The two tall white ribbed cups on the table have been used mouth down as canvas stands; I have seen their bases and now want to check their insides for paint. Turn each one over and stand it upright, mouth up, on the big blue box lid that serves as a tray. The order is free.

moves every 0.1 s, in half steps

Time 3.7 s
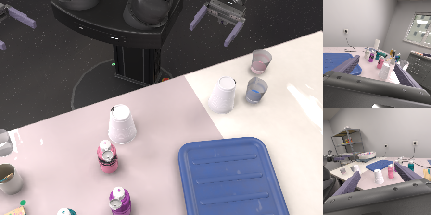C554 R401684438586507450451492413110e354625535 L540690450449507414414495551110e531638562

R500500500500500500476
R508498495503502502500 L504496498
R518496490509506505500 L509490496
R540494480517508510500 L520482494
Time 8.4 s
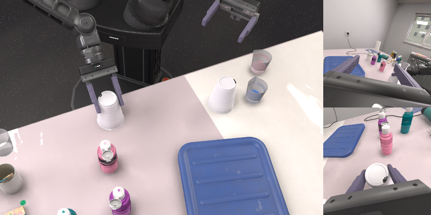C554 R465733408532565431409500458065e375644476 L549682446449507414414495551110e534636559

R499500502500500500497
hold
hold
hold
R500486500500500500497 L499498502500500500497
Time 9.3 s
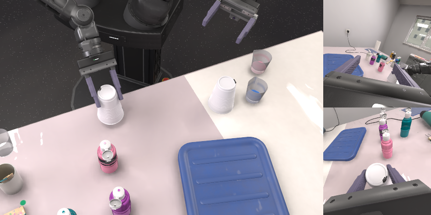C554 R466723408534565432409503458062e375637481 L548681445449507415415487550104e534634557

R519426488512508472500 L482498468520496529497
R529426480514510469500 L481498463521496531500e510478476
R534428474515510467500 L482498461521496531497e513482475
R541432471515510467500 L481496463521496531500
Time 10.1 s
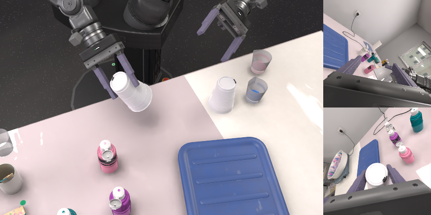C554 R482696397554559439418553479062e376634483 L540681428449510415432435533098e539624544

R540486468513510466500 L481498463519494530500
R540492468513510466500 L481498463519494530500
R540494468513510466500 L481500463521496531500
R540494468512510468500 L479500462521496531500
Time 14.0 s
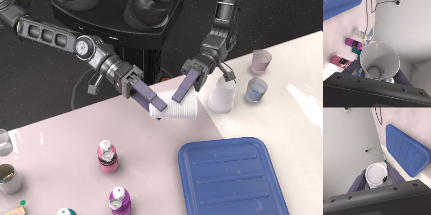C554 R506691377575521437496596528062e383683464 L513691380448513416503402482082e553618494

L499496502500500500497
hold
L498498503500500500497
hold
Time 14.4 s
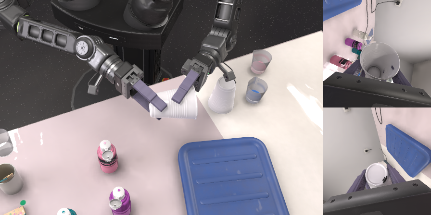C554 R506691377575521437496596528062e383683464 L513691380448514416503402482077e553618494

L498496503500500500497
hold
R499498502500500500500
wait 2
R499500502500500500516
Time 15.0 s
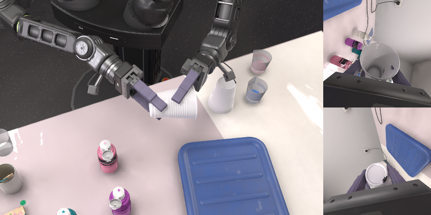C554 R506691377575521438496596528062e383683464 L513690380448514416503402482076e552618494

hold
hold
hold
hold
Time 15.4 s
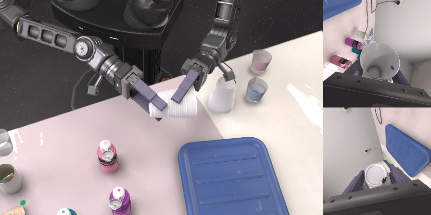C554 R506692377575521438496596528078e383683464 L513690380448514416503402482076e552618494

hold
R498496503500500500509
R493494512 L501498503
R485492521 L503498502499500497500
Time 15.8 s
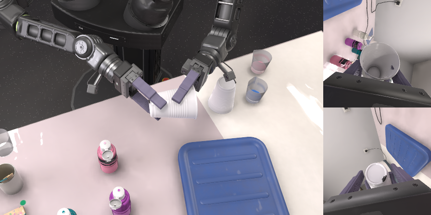C554 R505691378575522438496596528087e382683464 L513690380448514416503402482076e553618494

R475488534 L511498497499502490500
R470484545496498502500 L522500495498506480500
R479482555489492507500 L534502490497508470500
R491482558481488512500 L545502487496508467500
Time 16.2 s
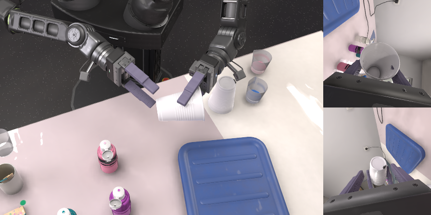C554 R500688388577521439491597522087e374683468 L519691378447522418485402484076e550616493

R509486555476484513500 L551502484496508465500
R527490549475482515500 L554502484496508465500
R538492542473484514500 L555502482497508466500
R544494539473484514500 L557502483497508466500
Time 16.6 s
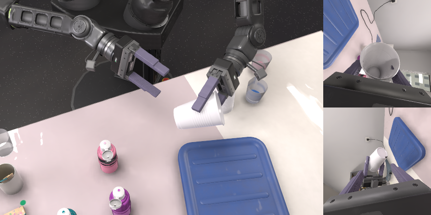C554 R506686398582518445479598501087e372680469 L531692374449533421459410488076e548615491

R544496536472484516500 L557500483496508465500
R542494535472484516500 L557500483496508465500
R542496535472484516500 L557502483496508465500
R544496536472486516500 L557504483496508465500
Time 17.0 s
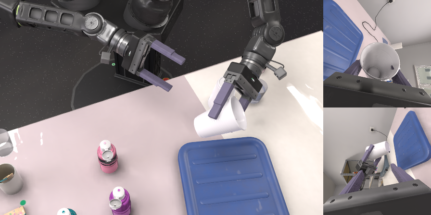C554 R516686405586517451468592476087e377676466 L544693370454544423435424495076e550617490

R545496534473486518500 L557512483497508466500
R544496536473486518500 L558522481497508466500
R542496535473486518500 L557534483495508466500
R542500535473486521500 L557544483496508465500
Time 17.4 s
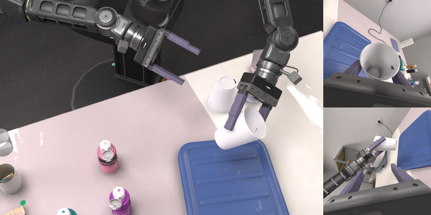C554 R526685413588520457460579454087e384669464 L558700365462553424418443502076e556623487

R542504535475488522500 L557552483496506465500
R542512535477488523500 L554554484496506465500
R542524535476486525500 L550554486497508466500
R540534534476486525500 L542552488497508466500
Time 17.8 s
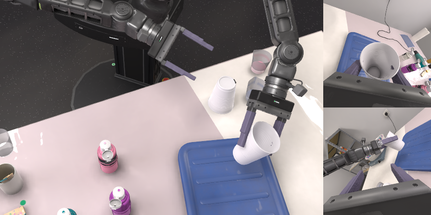C554 R536690420588528461452560436087e393657464 L569712361472560425406467509076e562630483

R539544535477486526500 L534552490496508467500
R539548535479488527500 L526552495496506467500
R539550535479488527500 L517550499496506467500
R538552534479486527500 L509544501497506470500
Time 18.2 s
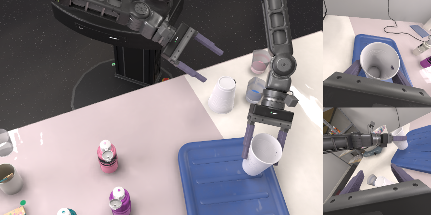C554 R545701427585539464449538423087e406649464 L575724359483564425402491515076e566636481

R536554533481486528500 L503538502496504479500
R535552531481486528500 L501534503498502487500
R532550529481484528500 L500526504
R525548524482484526500 L496520502
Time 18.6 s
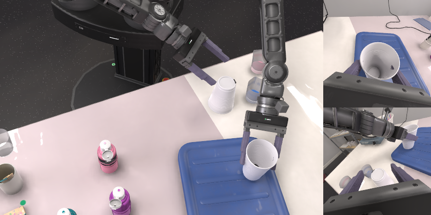C554 R553713433579551467454516413087e422641469 L575731359487564424401500517076e568641481

R518542520483486525500 L499514502
R511534516484488523500 L499508502
R504520509489492514500 L499504502
R500510504494496506500 L498502503
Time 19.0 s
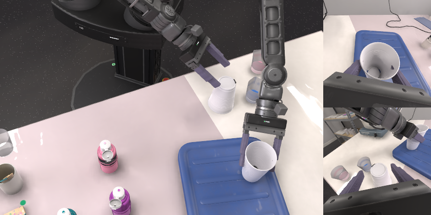C554 R555720435574558468460501409087e434635476 L575734359487564424401499517076e569643480

hold
hold
hold
R505510499500500500497 L499496502498502499522
R514522492
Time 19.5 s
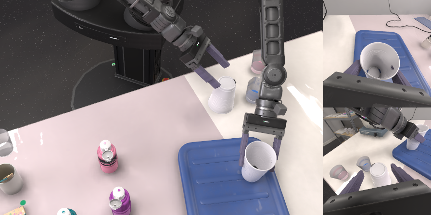C554 R556721435574559468460500408087e435636476 L575734360487564424401500517076e570643480

R526534488 L499498502500500500500
R533540485 L499498502
R533538487500502500497
R528532489
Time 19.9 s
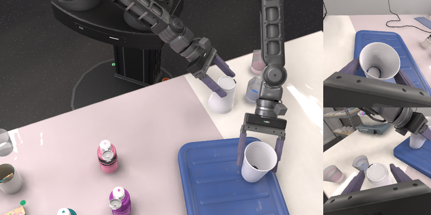C554 R563729431574559468460500409081e443644474 L575734359487564424401500517094e570643480

R518520494498500499497
R507510497
R503502499500500500497
hold
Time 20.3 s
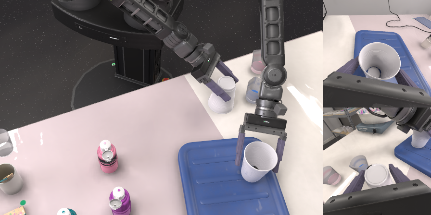C554 R565733430574559468460500408075e446648474 L575734359487564424401500517098e570643480

R499498502500500500497
hold
R498498503500500500497
hold
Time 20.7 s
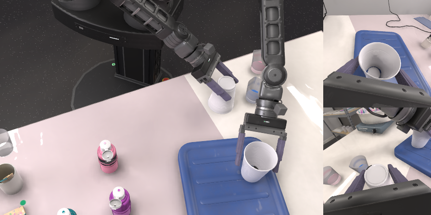C554 R565733430574559468460500408069e446648474 L575734359487564424401500517098e570643480

R498498503498500499497
hold
R499500502500500500497
hold
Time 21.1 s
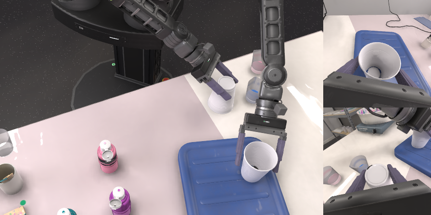C554 R565733430574559467460500408065e446648474 L575734359487564424401500517098e570643480

hold
R499486502 L501492510
R499472502 L503486523
R496452502502502497497 L505478538
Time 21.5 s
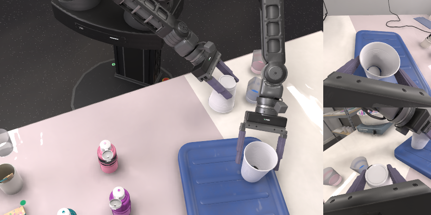C554 R566730430574559468460500408063e446645475 L575733361487564424401500517098e570642482

R496436500506506494496 L506472548
R488430493512512488508 L506472548
R480428486516518482500e461476495 L504476540
R469432474521520477508e442488479 L502484524
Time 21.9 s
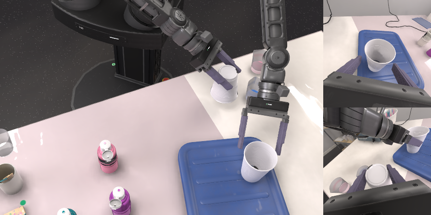C554 R564717429576556466454509412061e441638477 L577728370487564424401500517098e568636491

R461440467521520477500e437498473 L499490513501500503500
R456452464521522477500e431512468 L491488511504496512500
R454460463521522477500e430524465 L481478512508494521500
R453472462521520477500e431538463 L474464517511494528500e470464489
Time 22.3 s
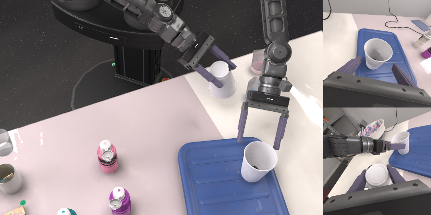C554 R555705421578549462443531424062e426639471 L576725373484565425401493515098e566632492

R454484460519520476500e435550465 L467456520511492532500e464458490
R454492460520520475500e438558467 L463450522510490534500e464460494
R453494462520522475500 L462446524512490535500e464464497
R453496462521522477500 L462446524513492533500
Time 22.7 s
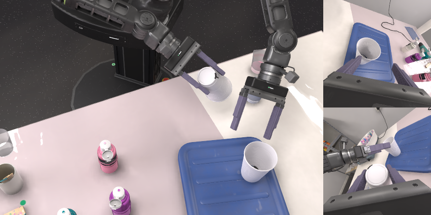C554 R544702411580540455440555442061e411651464 L568714378472565430406465505098e557623491

R453496462521520477500 L462446524513492533500
R454496463519520476500 L462446524512492535500
R453496462519522476500 L460448523510490534500
R453496462521522477500 L460454523510490534500
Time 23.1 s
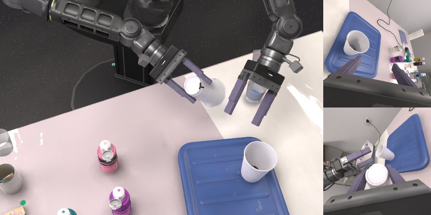C554 R534702402578534448443573462061e400663461 L560703383460563433419442494098e549616490

R453498462521520477500 L459462525510492534500
R453498462521520477500 L459474525509490536500
R453496462518522478500 L457484525509490536500
R452496464518522478500 L457490525509490536500
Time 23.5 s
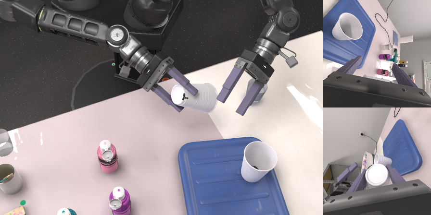C554 R523702393575530441453587484061e392674461 L551697387449556434438424483098e543612490

R452498464521520477500 L457492525509490536500
R453498462521520477500 L457494525506490536500
R454498463520522479500 L457494525506490536500
R459498468518522478500 L458494524506490536500
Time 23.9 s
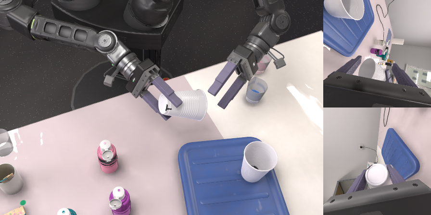C554 R514702385570528435465594502061e387683462 L543696392442546433460412475098e541611490

R464498474518520478500 L458494524507492535500
R474498482520520479500 L460492523507492535500e504500500
R479498488520520479500 L466492522507492535500e508502502
R488498493521520477500 L474494517506494529500
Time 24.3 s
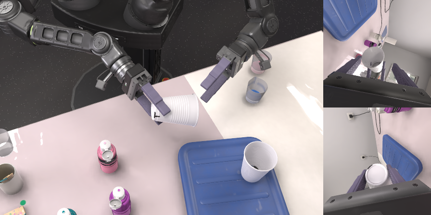C554 R507701380564527428483596521061e387691464 L534695396436533430487406468098e542611490

R494500499518520478500 L484496511505496519500
R497498501511516486500 L491496506501498510500
R497498501507510492500 L495498504
L498498503500500500500
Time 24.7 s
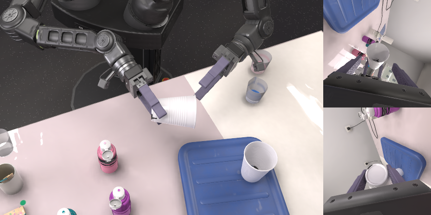C554 R506702379558528423500594534061e390697464 L531694398435526429500406466098e544612491

R500498504501500498500
hold
hold
L490500494500500500497
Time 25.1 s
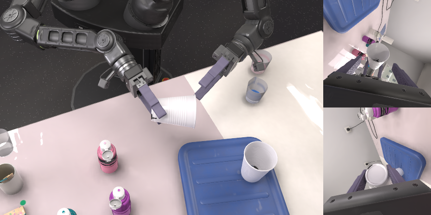C554 R506702379558528423500594534061e390697464 L531694398435526429500406466098e544612491

L477504484500500500496
R499498502 L464510471
L457514460
L453514458500498500497
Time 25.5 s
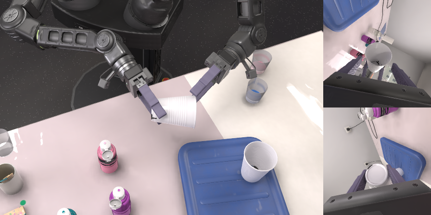C554 R506702379558528423500594534061e390697464 L524697391434526429500406466094e549616492

L455514459
L458512465499500497497
L467510473e518518485
L480506483500500500497
